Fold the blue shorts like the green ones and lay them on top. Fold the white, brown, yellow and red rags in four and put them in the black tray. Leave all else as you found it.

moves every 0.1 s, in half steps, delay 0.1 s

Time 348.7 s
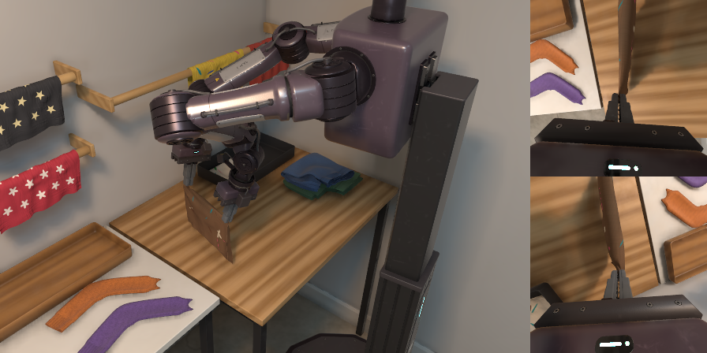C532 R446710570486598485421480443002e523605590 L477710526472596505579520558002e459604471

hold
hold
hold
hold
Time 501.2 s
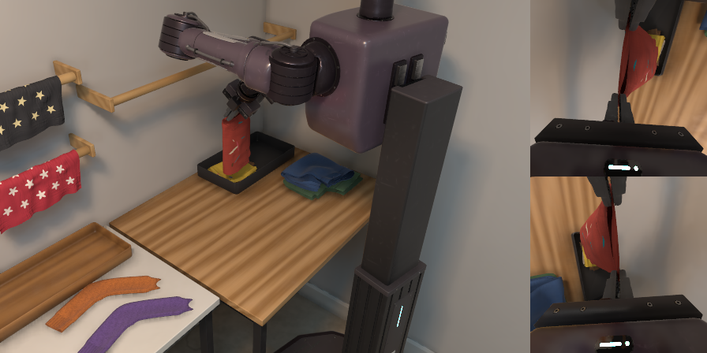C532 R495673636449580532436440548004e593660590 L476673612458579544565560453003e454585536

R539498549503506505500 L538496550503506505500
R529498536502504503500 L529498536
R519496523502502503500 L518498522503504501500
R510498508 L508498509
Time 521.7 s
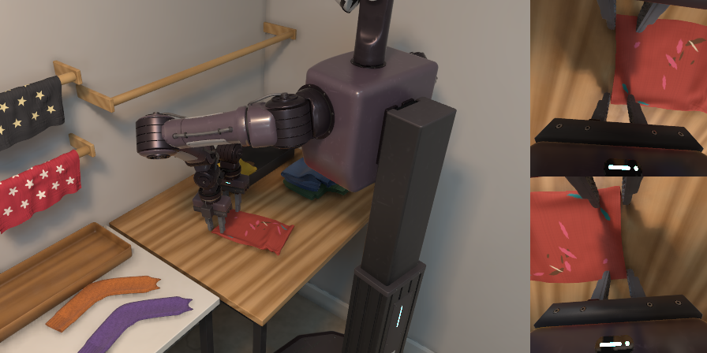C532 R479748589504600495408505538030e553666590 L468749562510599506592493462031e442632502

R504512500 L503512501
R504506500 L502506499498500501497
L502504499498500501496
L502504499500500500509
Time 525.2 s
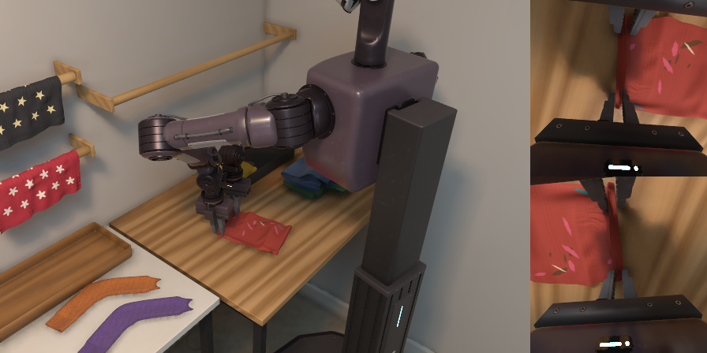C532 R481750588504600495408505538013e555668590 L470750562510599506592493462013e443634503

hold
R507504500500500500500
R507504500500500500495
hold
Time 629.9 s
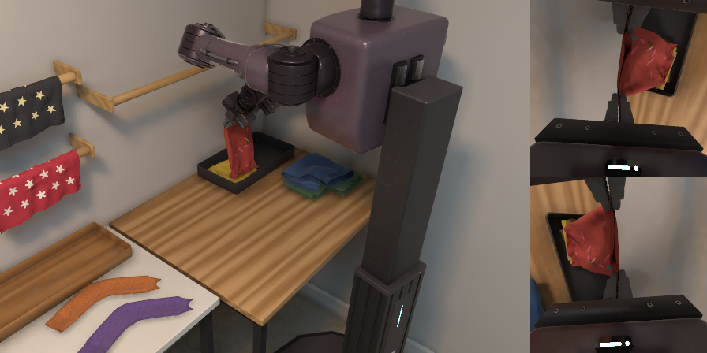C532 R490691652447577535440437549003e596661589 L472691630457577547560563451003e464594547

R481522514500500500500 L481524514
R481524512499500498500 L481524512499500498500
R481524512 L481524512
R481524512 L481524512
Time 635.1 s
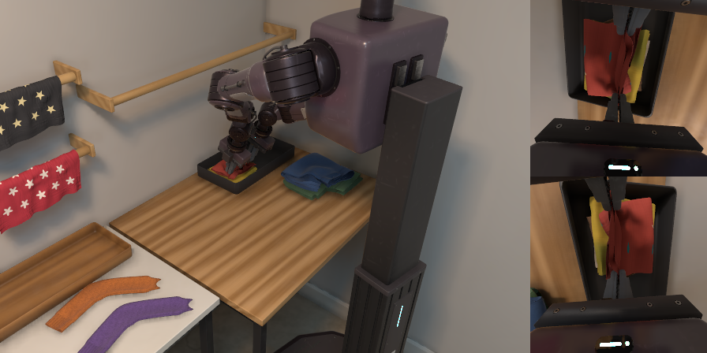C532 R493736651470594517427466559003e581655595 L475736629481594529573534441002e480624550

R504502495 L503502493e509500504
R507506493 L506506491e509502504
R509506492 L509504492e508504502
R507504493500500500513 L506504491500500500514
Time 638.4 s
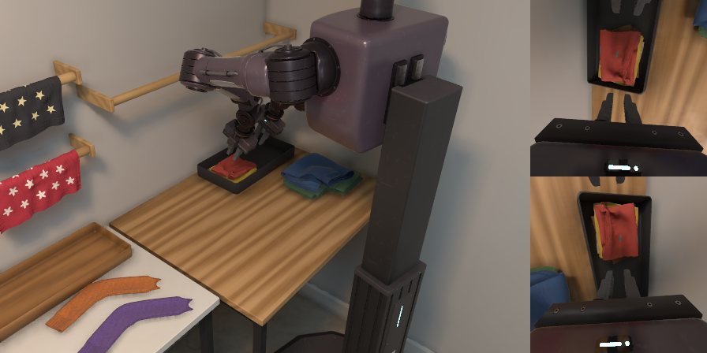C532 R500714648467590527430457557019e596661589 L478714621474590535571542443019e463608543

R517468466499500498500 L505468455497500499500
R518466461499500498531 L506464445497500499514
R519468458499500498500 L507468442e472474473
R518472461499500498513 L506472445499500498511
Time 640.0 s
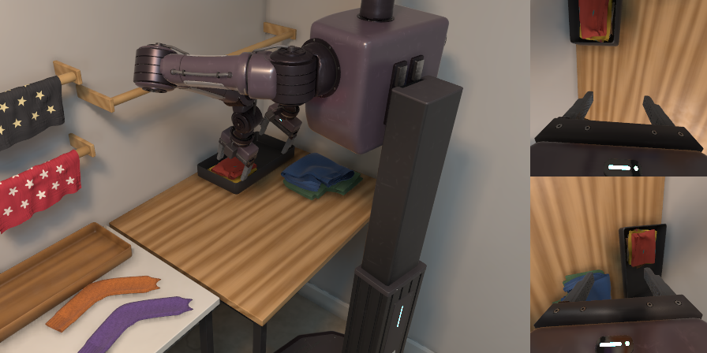C532 R512698614472593523427464559092e608666569 L479698573479593530572536441091e442596511

R509494454498500497500 L496492437e490488445
R509494454498500497506 L497494438499500498506e491500428
R509494454 L496496437498500497500e498510412
R508496455499500498504 L495496438498500497505e504510411
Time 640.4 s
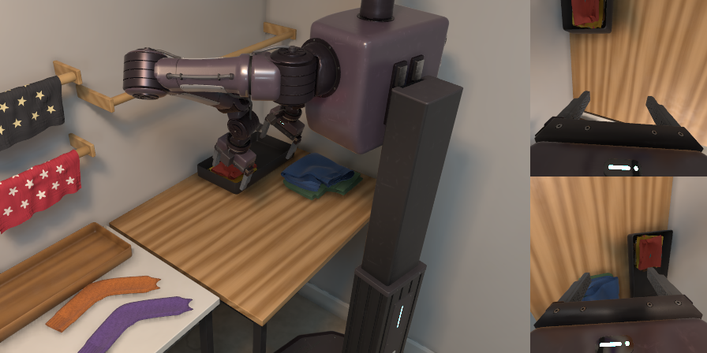C532 R514696604474594521427467559104e610665567 L478696559481594529573533440103e440594497

R508498460498500497500e507498500 L496496444e508512418
R506498468e506494501 L497498457497500499500e512512432
R505498478 L497498469e509504454
R504500488 L500500481
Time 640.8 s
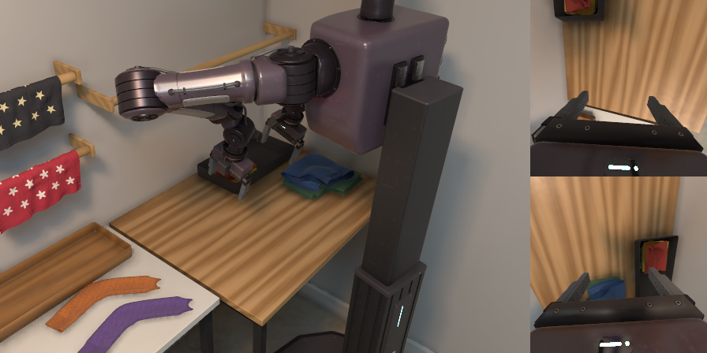C532 R515696595476595520426469560108e613665567 L477696547483595528574531440108e441597478

hold
R502500499
hold
hold
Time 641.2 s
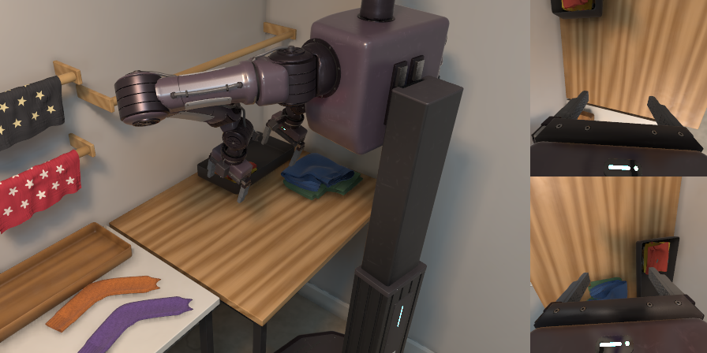C532 R515696594476595520426469560108e613665568 L476696545482595527574531440108e442597475

hold
R504498500
R506500501
L504500502
hold
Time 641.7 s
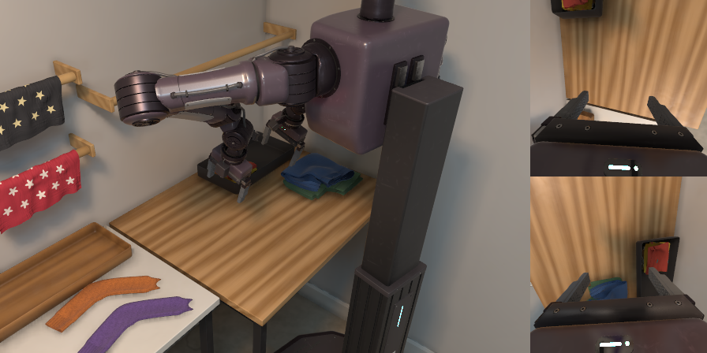C532 R515696594476595520426469560108e614665568 L476696545482595527574531440108e442597475

hold
hold
hold
hold
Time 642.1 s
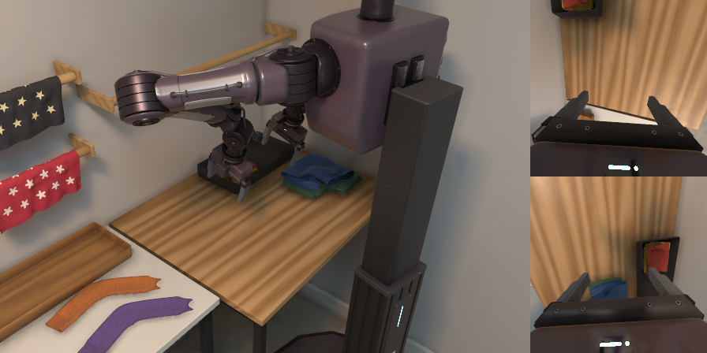C532 R515696594476595520426469560108e614665568 L476696545482595527574531440108e442597475

hold
hold
hold
hold
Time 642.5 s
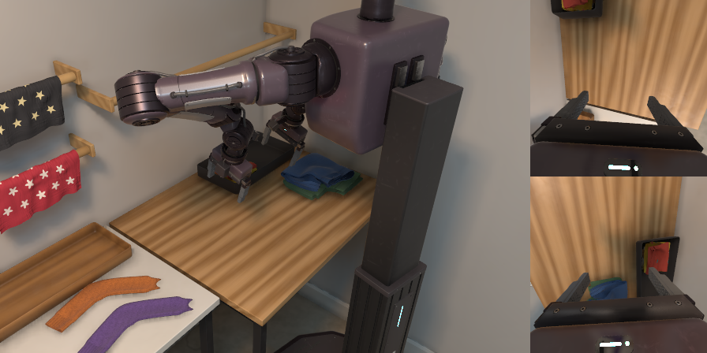C532 R516696594476595520426469560108e614665568 L476696545482595527574531440108e442597475

done
